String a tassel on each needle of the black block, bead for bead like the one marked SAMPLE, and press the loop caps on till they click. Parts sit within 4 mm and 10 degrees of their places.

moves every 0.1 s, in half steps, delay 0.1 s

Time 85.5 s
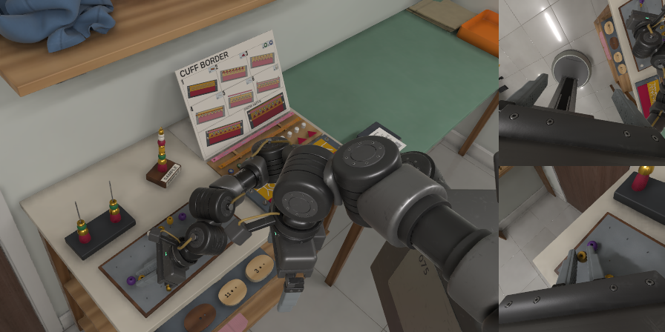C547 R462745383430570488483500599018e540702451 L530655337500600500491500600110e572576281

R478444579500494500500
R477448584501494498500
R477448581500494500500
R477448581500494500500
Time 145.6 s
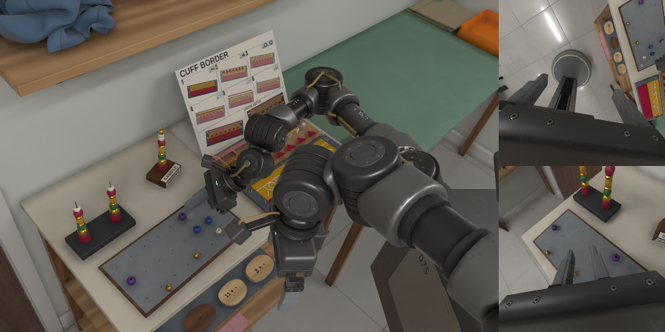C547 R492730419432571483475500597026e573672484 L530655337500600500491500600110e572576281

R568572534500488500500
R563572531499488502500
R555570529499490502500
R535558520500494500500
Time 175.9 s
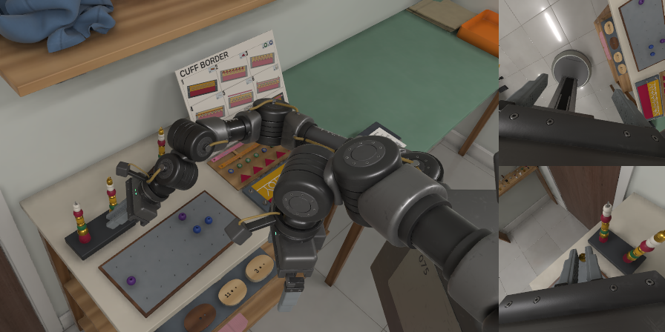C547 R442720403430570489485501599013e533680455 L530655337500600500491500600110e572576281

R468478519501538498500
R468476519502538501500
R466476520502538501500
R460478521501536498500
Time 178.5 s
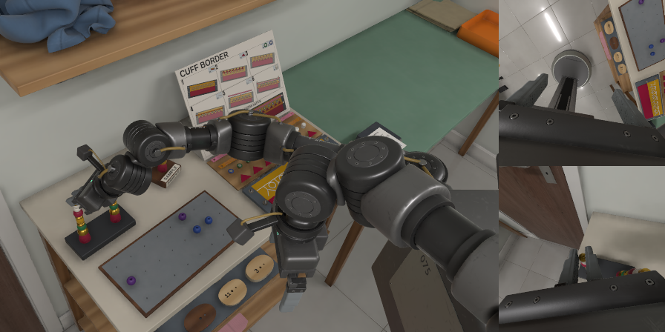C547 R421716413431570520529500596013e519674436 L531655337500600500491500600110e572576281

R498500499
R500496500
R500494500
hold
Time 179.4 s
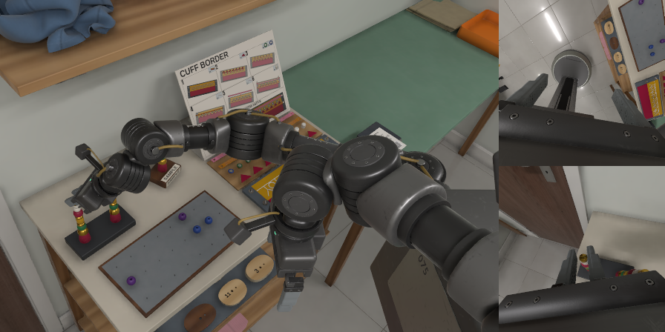C547 R420715413432570520528500596023e519673436 L530655337500600500491500600110e572576281

hold
hold
hold
hold
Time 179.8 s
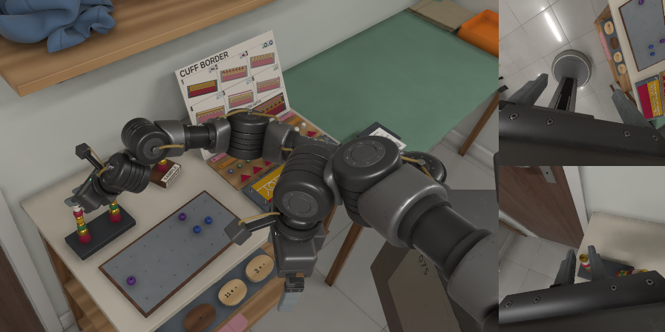C547 R420715413432570520528500596022e519673436 L530655337500600500491500600110e572576281

R516496496
R533492491500500500540
R551486488500496500540
R564484486501490498540
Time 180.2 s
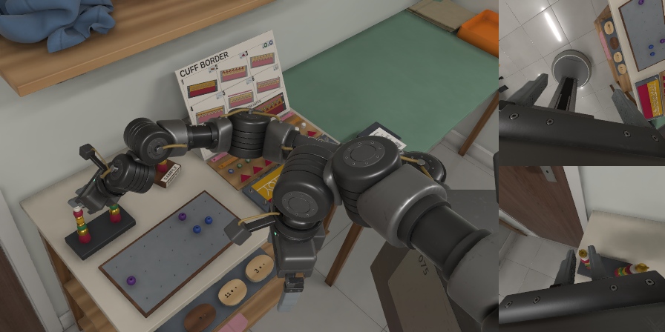C547 R425714412432570520528500596022e521674439 L530655337500600500491500600110e572576281

R559484494501482498540
R546486504498474499540
R541488510498470499500
R539488509500468500500
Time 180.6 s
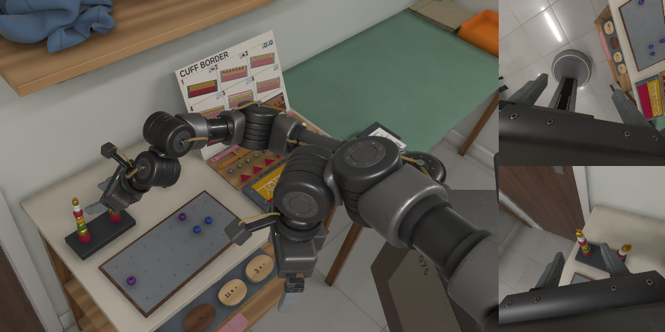C547 R437711411430570509513500599077e528674450 L530655337500600500491500600110e572576281

R535486507500466500500
R538488506501466498500
R538488506500468500500
R537488508498468499500
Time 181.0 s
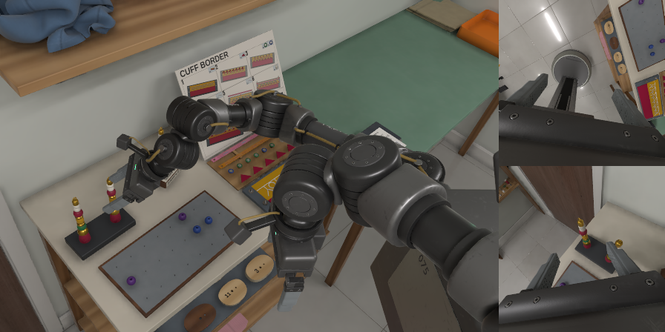C547 R445708412430571493489499599081e537674461 L530655337500600500491500600110e572576281

R539488509498468499500
R540486511500468500500
R539486509500468500500
R537488508498468499500
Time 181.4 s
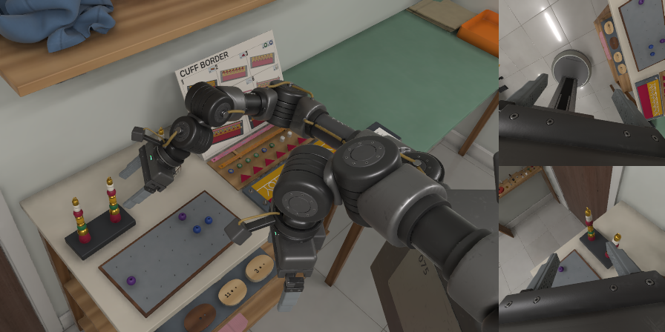C547 R453706415433571476466499594081e546673469 L530655337500600500491500600110e572576281

R537488508498468499500
R535488507500470500500
R528490504500476500500
R519494504500484500500
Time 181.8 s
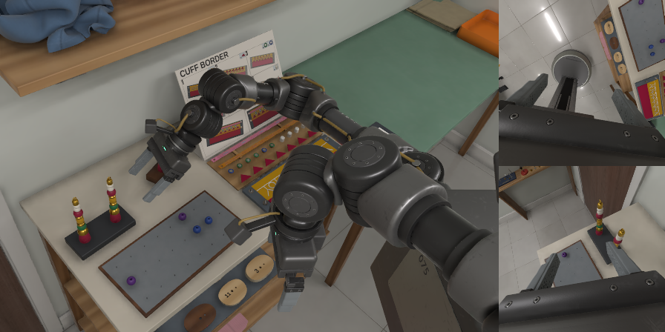C547 R461703416440571462446500584081e552671474 L530655337500600500491500600110e572576281

hold
R503500499
hold
hold
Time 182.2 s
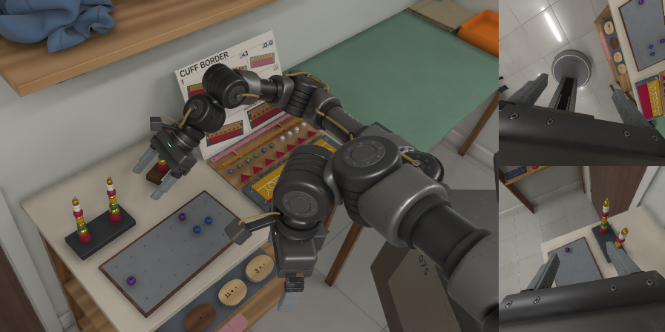C547 R463703416442571459442500581081e553671475 L530655337500600500491500600110e572576281

R501500503
hold
hold
hold
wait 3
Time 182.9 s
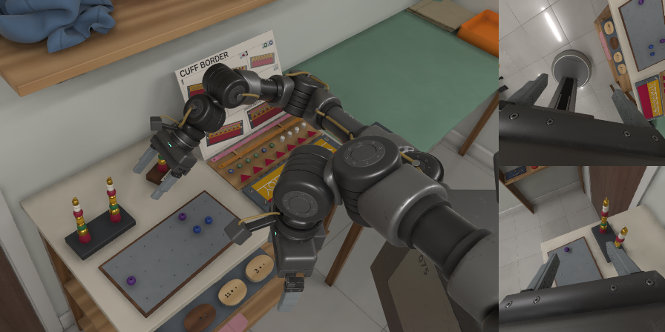C547 R463703417442571459442500581081e553671475 L530655337500600500491500600110e572576281

hold
hold
R499500497
hold
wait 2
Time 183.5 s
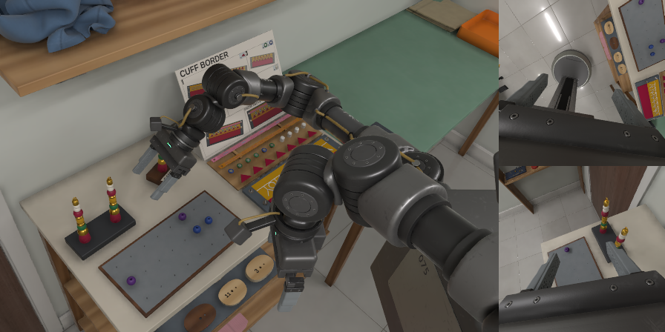C547 R463703416442571459442500581081e553671474 L530655337500600500491500600110e572576281

hold
hold
hold
hold
R502498501
done
